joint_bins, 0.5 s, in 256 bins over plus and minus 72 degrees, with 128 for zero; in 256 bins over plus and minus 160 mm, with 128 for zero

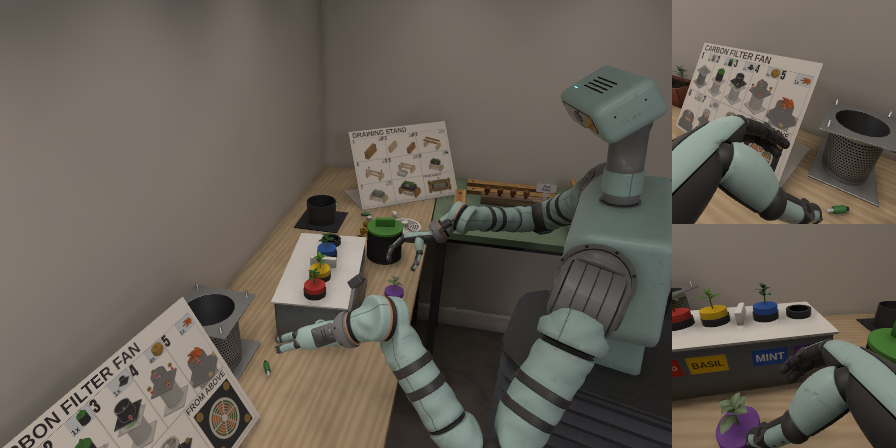R joints 31 45 -35 118 48 -59 100, 494 -86 112, 10 72 -69, 99 -14 0, 63, tips 13 2 105, 18 77 105, 3 77 105. L joints 14 35 14 125 45 -94 114, 514 381 192, 66 -38 -65, -50 -87 0, 63, tips 13 -1 105, 20 -77 105, 5 -77 106. Torso joints 248. Base. Camera 79 978 829, 45 -76 -47, -87 -50 -1

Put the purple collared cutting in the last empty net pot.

125 129 127 128 127 133 124 199 128 128 128 128 128 128 128 128 128 128 128 128 128 128 128 128 201 128 128 128 128 128 128 128 128 128 128 128 128 128
